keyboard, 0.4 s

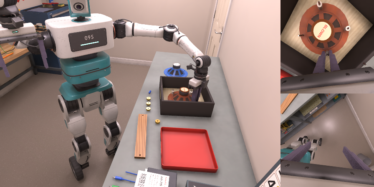R -441 356 700, 0 100 0, -82 0 -57, 128. L 330 676 930, 0 100 0, 74 0 67, 15. Base. Camera 717, 1 55 83, 100 -2 0

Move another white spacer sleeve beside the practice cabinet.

L> a1 r42 w2 x3
